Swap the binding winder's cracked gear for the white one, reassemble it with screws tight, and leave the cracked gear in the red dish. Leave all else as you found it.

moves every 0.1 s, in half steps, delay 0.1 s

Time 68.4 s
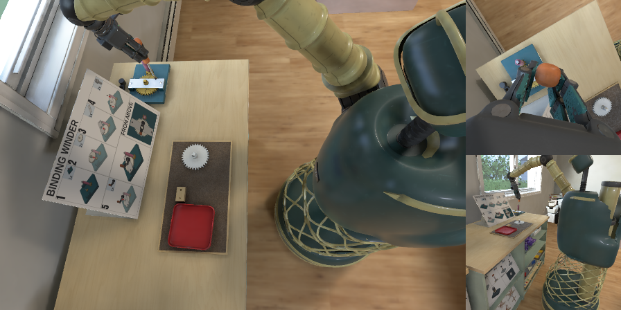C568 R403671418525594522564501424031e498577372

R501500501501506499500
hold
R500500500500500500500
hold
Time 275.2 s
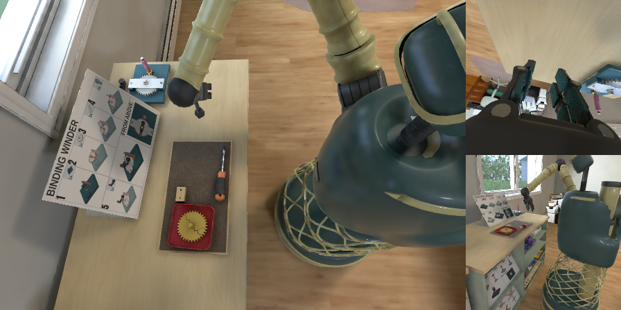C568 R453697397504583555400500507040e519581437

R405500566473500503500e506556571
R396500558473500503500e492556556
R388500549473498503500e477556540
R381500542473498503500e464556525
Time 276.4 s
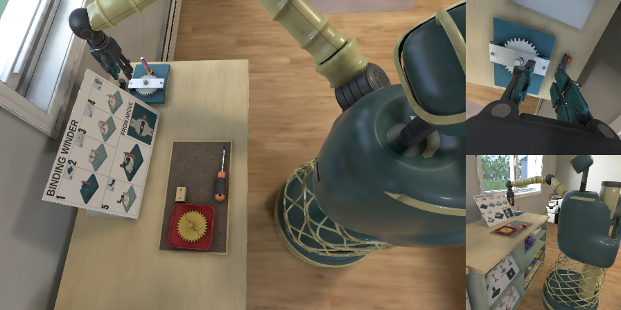C568 R374698420502600503400502506040e489619444

R458540493
R482550495498500504500
R494544497
R499528499
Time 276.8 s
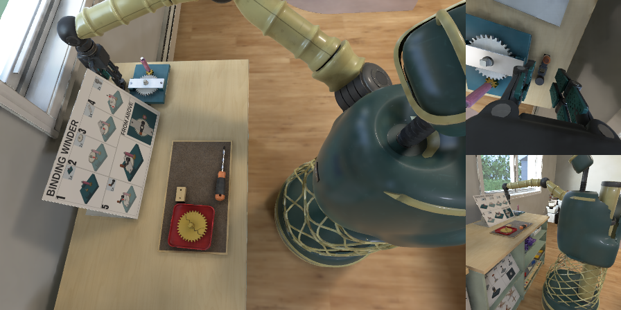C568 R363706418501600500400501505040e480627437

R500510497
hold
R503500500
R501500501
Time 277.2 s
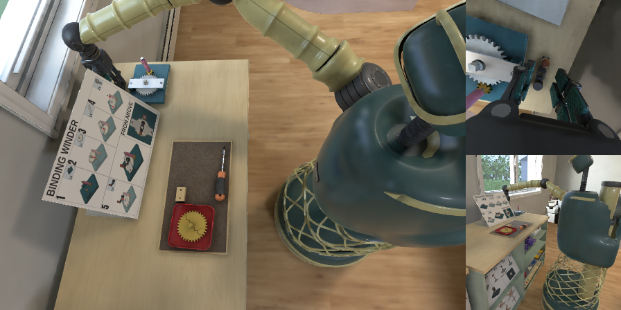C568 R363710418500600500400500505040e479628437

hold
R501504499
R504512499
R503526500501500501500
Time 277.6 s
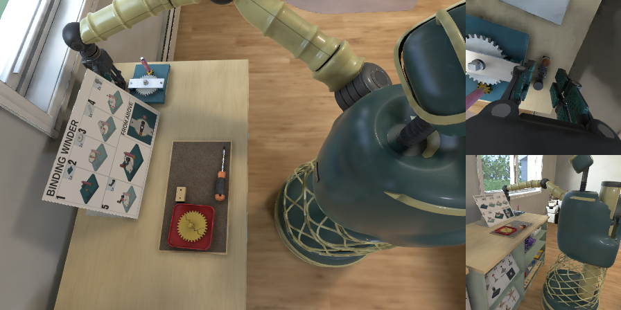C568 R363710418500600500400500505040e480628438

R500536500e495518507
R500542500
R500542500
R500528497500500500500
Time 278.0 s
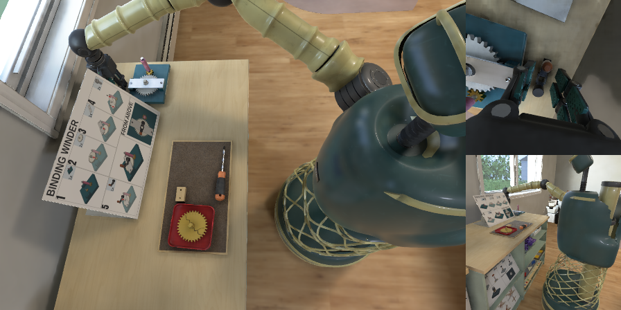C568 R363718419500600501400500505040e479631439

R500516497
R501506499
hold
hold
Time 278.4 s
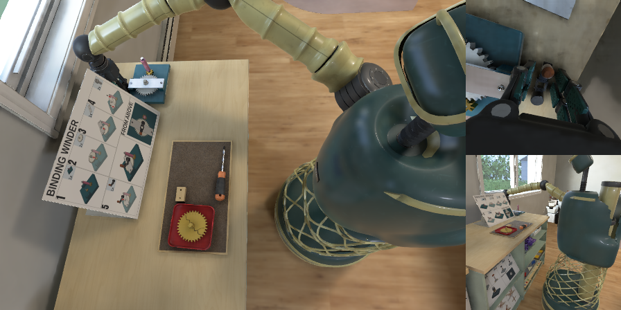C568 R363722418500600501400500505040e478633439

R499498499500500500460
hold
hold
R503500500
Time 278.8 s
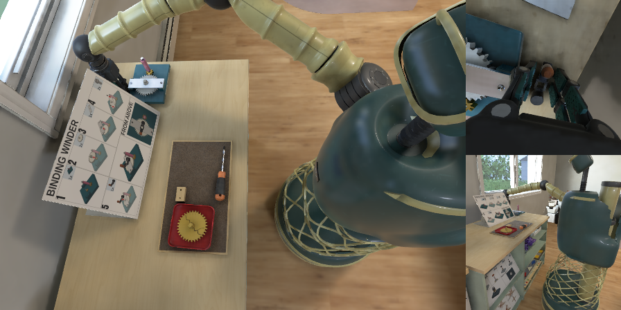C568 R363722418500600500400500505026e478633439

hold
hold
hold
R500480500
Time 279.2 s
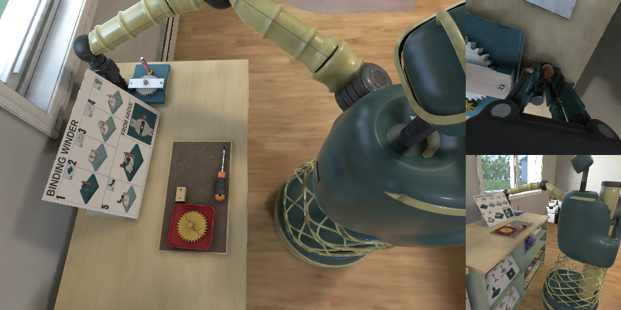C568 R363722418500600500400500505021e478633439

R500458500
R501426499
R503408497e514466498
R516422496e520468506
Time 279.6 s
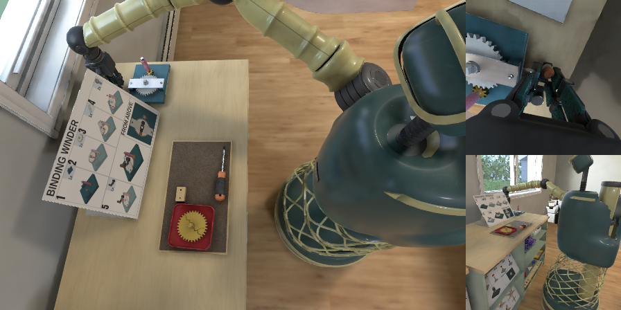C568 R363711419500600500400500505021e480629438

R533454497e529468520
R562482497e546466541
R588494495e564462558
R601502494e572466564
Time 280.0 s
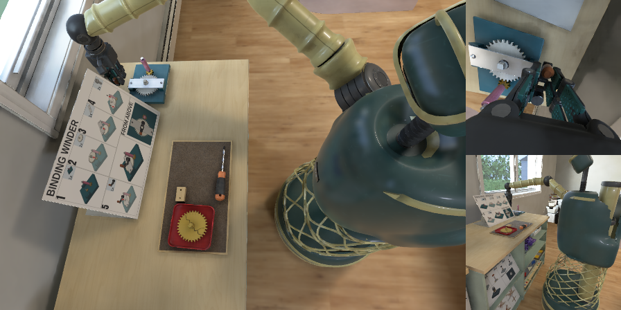C568 R374702418500600501400499506021e487621443

R598508494499498499500e567476558
R574516494e548488543
R547518498e526498525
R521512499e509502510
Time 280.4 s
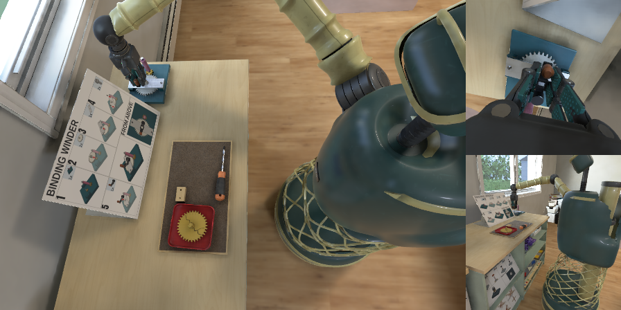C568 R392705417499600500400499504021e501616456

R507506499
hold
hold
hold
R499498499
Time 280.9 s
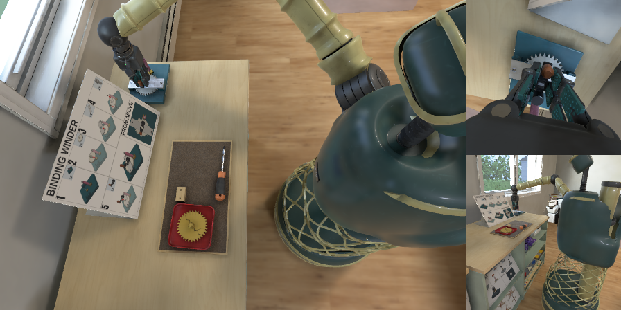C568 R394706417500600500400500505021e503616457

R497500497
R496506496501502499500
R497514497
R500520497
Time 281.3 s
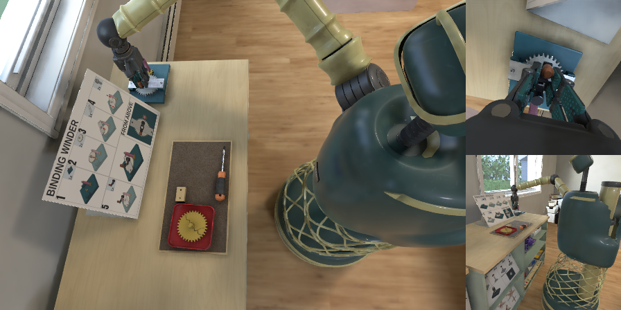C568 R393707416501600501400501505021e502616456

R501520499
R500518497
R499510499
hold
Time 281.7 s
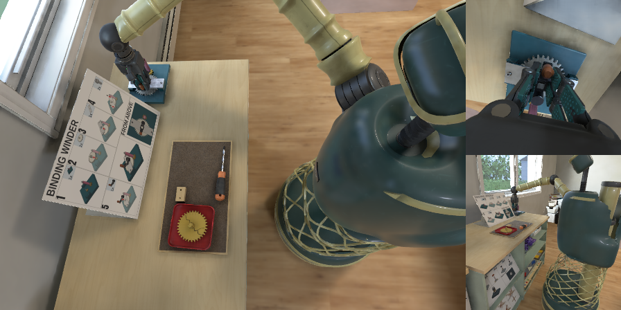C568 R393711417501600501400501505021e501617456

hold
R501504499499500501528
hold
hold
hold
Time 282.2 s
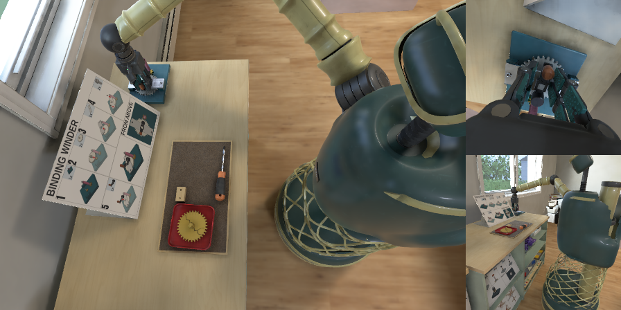C568 R393711416500600501400500505043e501617456

hold
hold
R500498500
hold
hold
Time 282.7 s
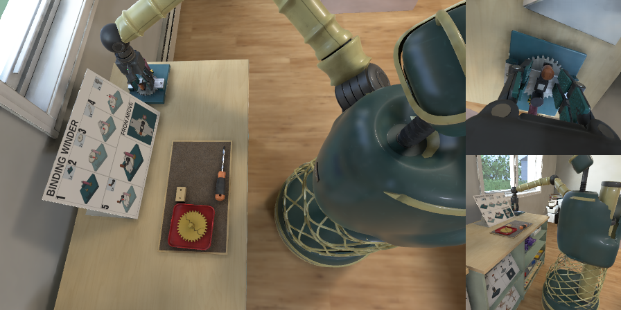C568 R393711417500600500400500505050e501617457

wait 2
R501484499
R501462499
R500432497e511480498
R500410497500500500530e516474496
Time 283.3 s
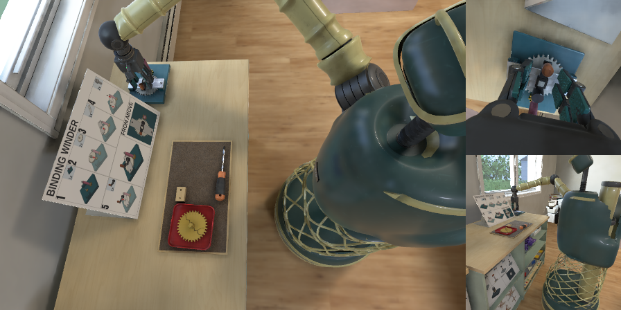C568 R393707417500600500400500505050e502616456

R509398498e523464495
R520396492e528462498
R539402489e539462504
R553418487e546466512
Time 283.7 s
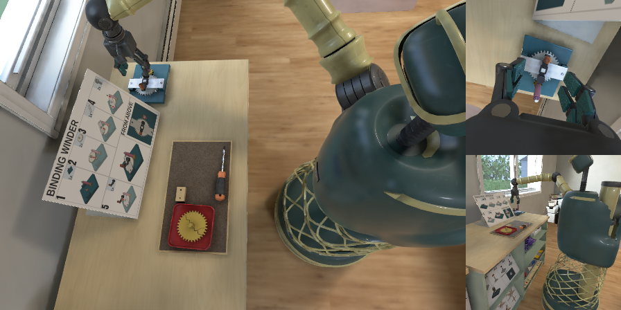C568 R395686416500600500400500505079e507609456

R549448488e538476511
R533476491e522488509
R516494496
hold
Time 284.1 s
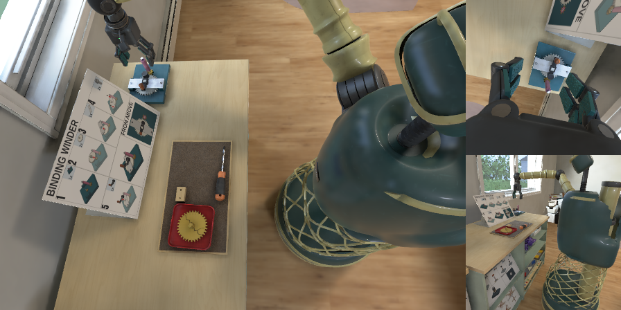C568 R404674413499600500400499505080e516603459

hold
hold
R501500499
hold
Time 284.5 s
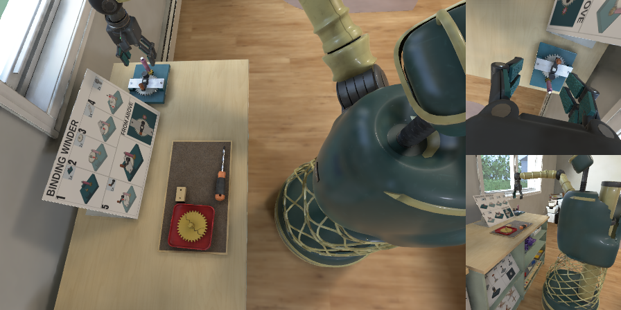C568 R405674413500600500400500505080e516603459

hold
R499498499
hold
hold
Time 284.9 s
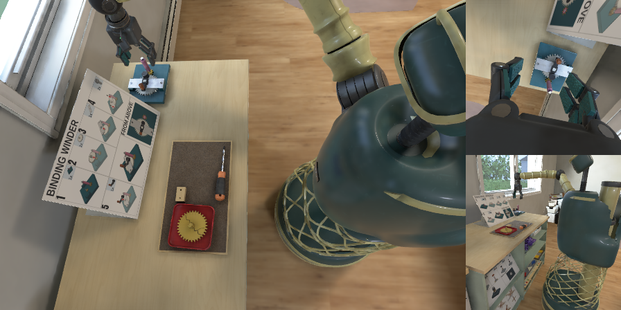C568 R405674414500600500400500505080e516603459

hold
hold
hold
hold
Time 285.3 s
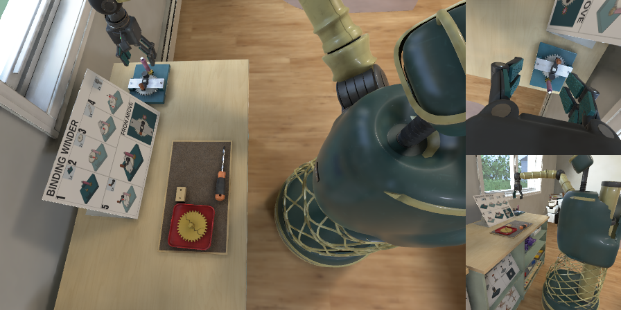C568 R405674413500600500400500505079e516603459

R501500499
hold
hold
hold
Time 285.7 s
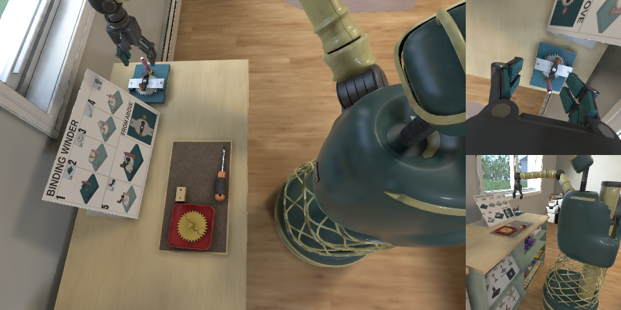C568 R405674413500600500400500505079e516603459

done
